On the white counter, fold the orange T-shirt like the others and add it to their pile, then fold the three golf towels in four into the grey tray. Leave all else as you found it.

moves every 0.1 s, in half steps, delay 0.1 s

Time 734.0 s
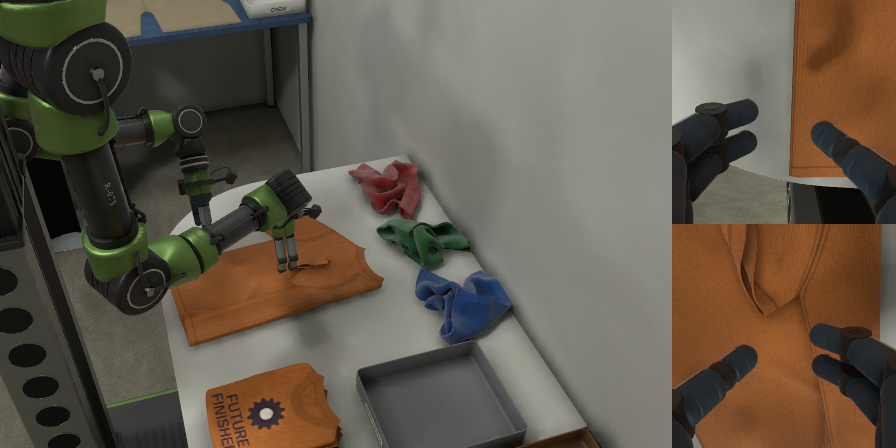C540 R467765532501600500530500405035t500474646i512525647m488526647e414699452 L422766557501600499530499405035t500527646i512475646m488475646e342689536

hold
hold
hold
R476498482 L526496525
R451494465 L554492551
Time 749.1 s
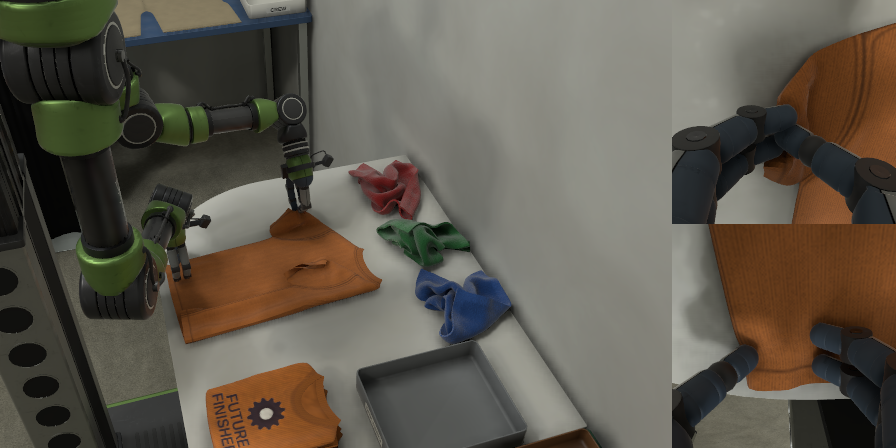C540 R408782542501600498537498407034t500474645i512525647m488526647e412699445 L474774584500600500538500407000t500503641i512499643m488493645e393698562

R500506493t500506499i500495499m500495499
R502504491t500515495i500488496m500488496
R502504491t500524490i500481493m500481493
R502502491t500526487i500478492m500478492
R500500493t500516493i500485496m500485496
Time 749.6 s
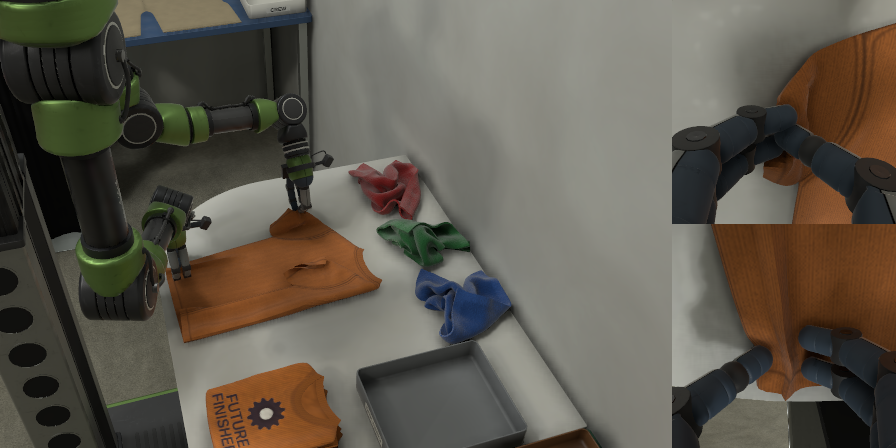C540 R408782541501600498537498407017t500484642i512518644m488518644e412699444 L474774584500600500538500407000t500503641i512499643m488493645e393698562

R500500493t500506499i500492499m500493499
R500500493t500502501i500496500m500496500
Rt500500503i500498501m500498501
R502500494t500498503i500500501m500500501
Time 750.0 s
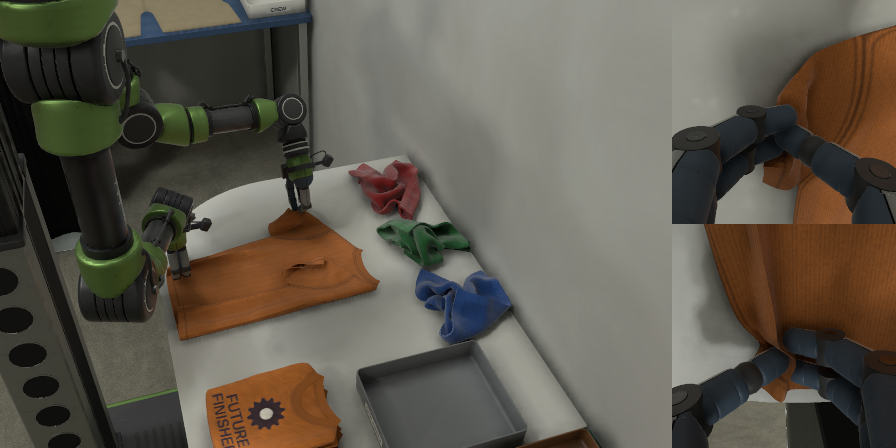C540 R408783540501600498537498407000t500494639i512508643m488509643e412699443 L474774584500600500538500407000t500503641i512499643m488493645e393698562

Rt500497503i500501501m500501501
R500502493t500497502i500501501m500501501
Rt500497502i500502502m500502502
Rt500497502
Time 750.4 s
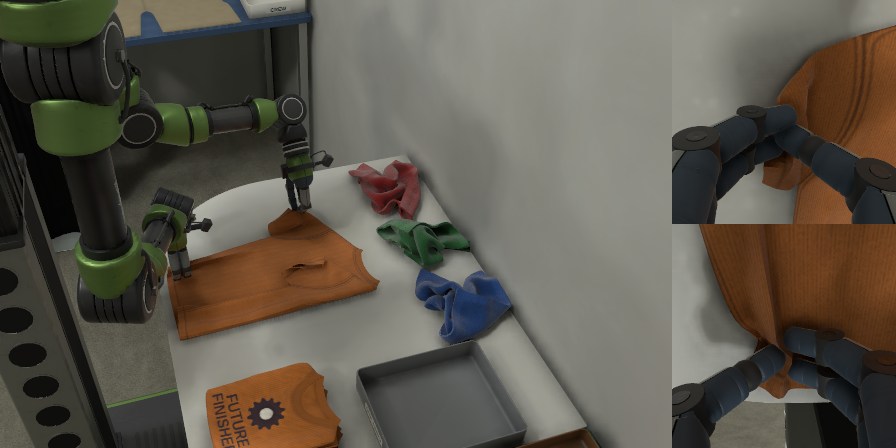C540 R408783539501600498537498407000t500492642i512508644m488509644e412698442 L474774584500600500538500407000t500503641i512499643m488493645e393698562

Rt500497502
Ri500502501m500502501
Rt500497501i500503501m500503501
Rt500496501
Rt500496502i500504502
R499504494i500503501m500503501
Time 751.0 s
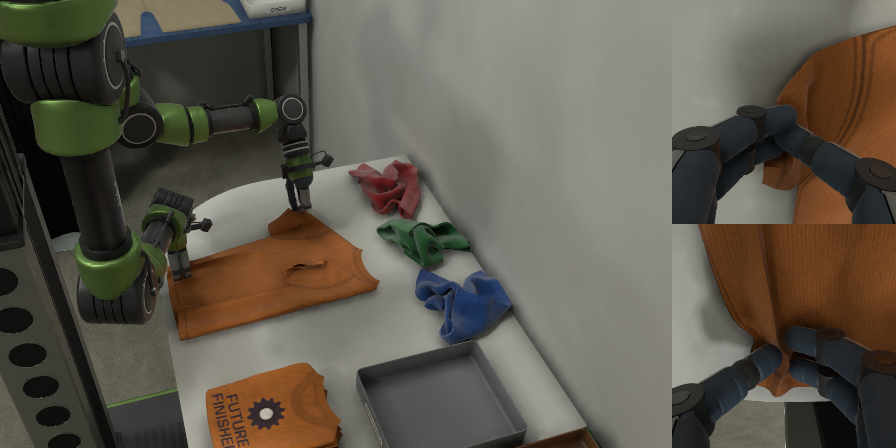C540 R409782539501600498537498407004t500489644i512510645m488510645e412698442 L474774584500600500538500407000t500503641i512499643m488493645e393698562

Rt500503499i500498499m500498499
Rt500510496i500492497m500492498
Rt500514494i500489496m500489496
hold
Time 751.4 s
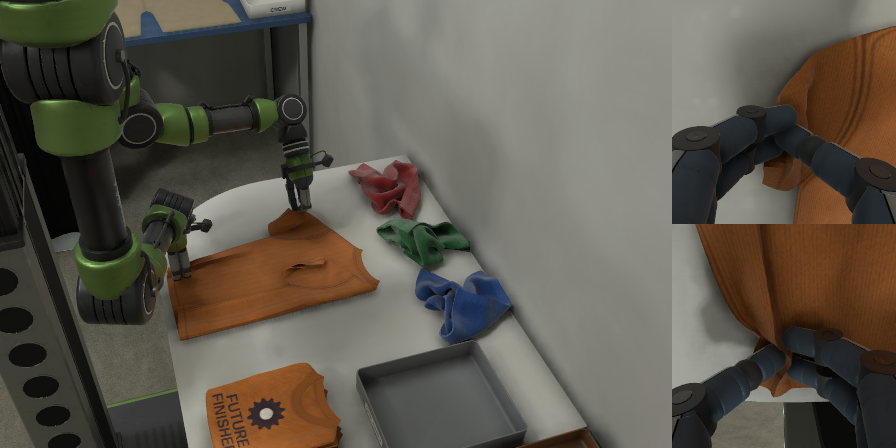C540 R409783539501600498537498407000t500493643i512507644m488508644e412698442 L474774584500600500538500407000t500503641i512499643m488493645e393698562

Rt500514493i500488495m500488495
hold
R500504497t500521487i500482491m500482491
Rt500523485i500481490m500481490
Ri500481490
Ri500481490
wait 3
R500496497
R498490496
R498484496
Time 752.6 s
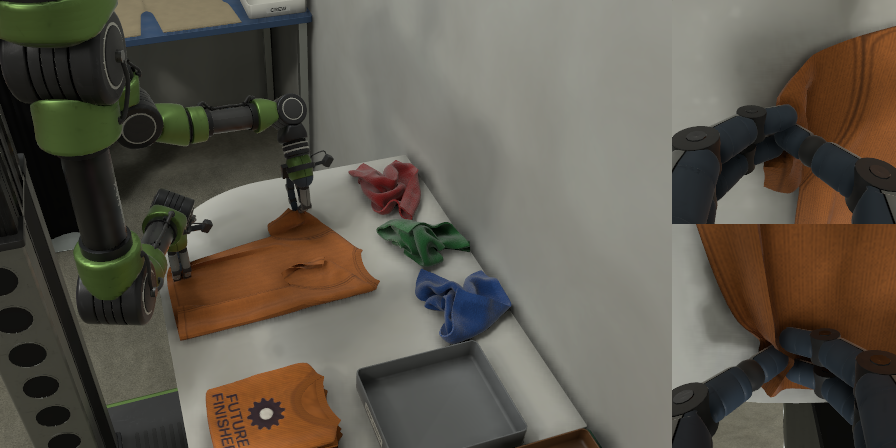C540 R409783539501600498537498407000t500494642i512506644m488507644e412698442 L474774584500600500538500407000t500503641i512499643m488493645e393698562

R498478496
R500478497
R500478497
hold
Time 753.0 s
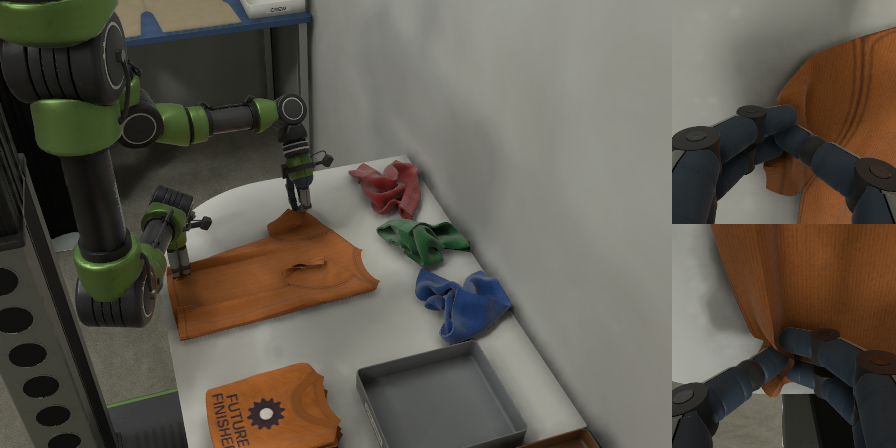C540 R409780538501600498537498407000t500494642i512506644m488507644e412698440 L474774584500600500538500407000t500503641i512499643m488493645e393698562

hold
R498496499
hold
hold
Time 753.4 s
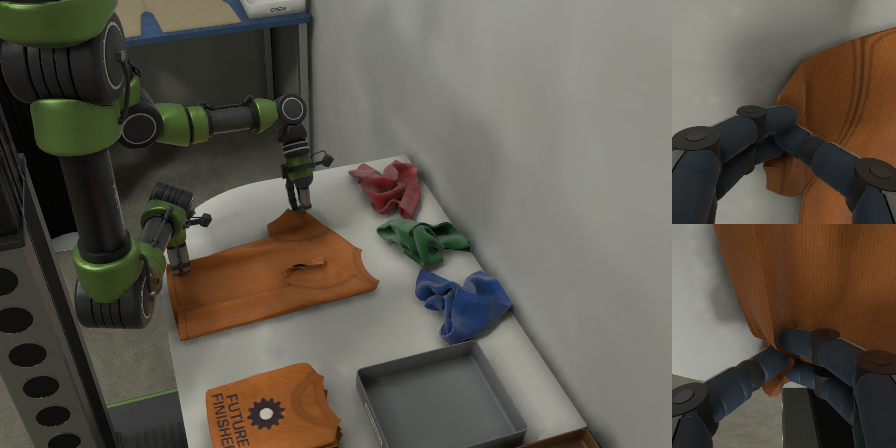C540 R409778538501600498537498407000t500494642i512506644m488507644e412698440 L474774584500600500538500407000t500503641i512499643m488493645e393698562

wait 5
L501494496
L502488491
R500498497 L502478484
R498496496 L504470478
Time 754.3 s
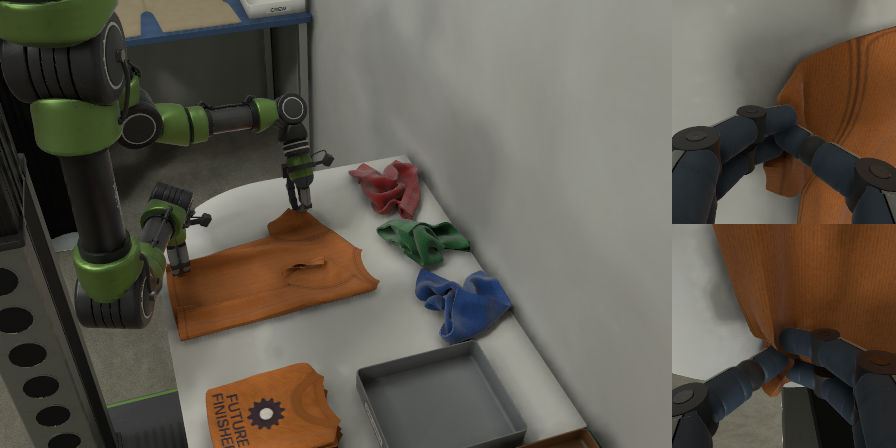C540 R409778538501600498537498407000t500494642i512506644m488507644e412698440 L475773583500600500538500407000t500503641i512499643m488493645e393698562

R498494496 L506462469
R496492495 L510460465
L512464459
R499494494 L511470456
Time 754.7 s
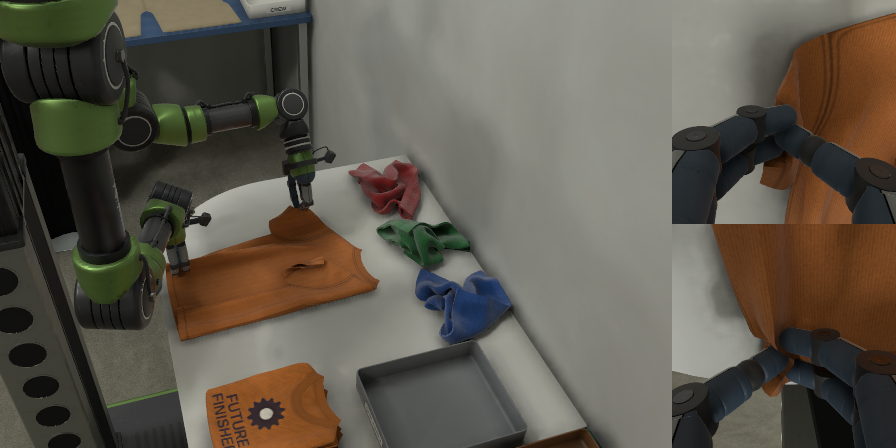C540 R409777537501600498537498407000t500494642i512506644m488507644e412698439 L476767578500600500538500407000t500503641i512499643m488493645e391698561

R500494493 L515478451498500499500
R503496490 L516484449
R503496487 L517488448
R504498485 L517492445
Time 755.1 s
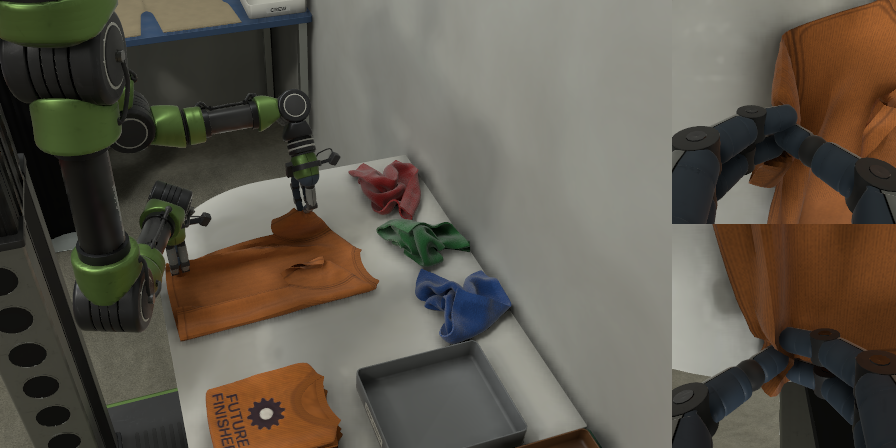C540 R409776536501600498537498407000t500494642i512506644m488507644e412698438 L479764570500600500538500407000t500503641i512499643m488493645e390698559

R504498485 L520494445
R504500485 L520500445
R503502482 L520506445
R505504481498500499500 L518514443
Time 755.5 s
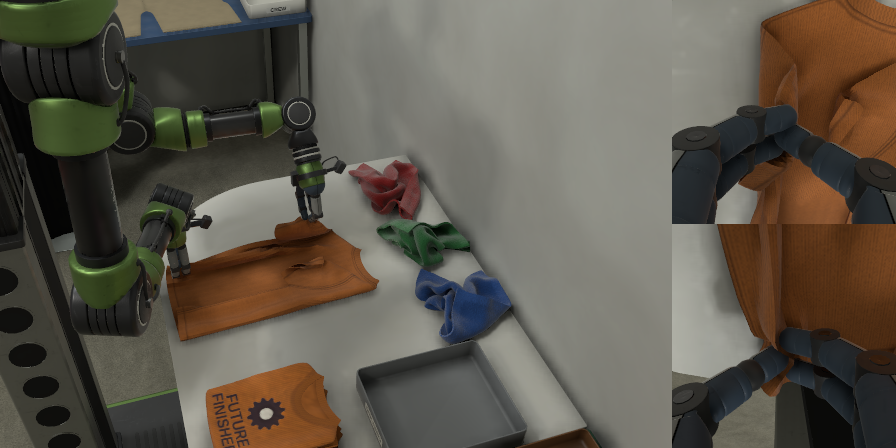C540 R410776534501600498537498407000t500494642i512506644m488507644e412698436 L481763563500600500538500407000t500503641i512499643m488493645e391698558

R505506481 L517520445
R506506482 L516526447
R505508484500502500500 L516528449
R505508484502504501500 L517530452500504500500
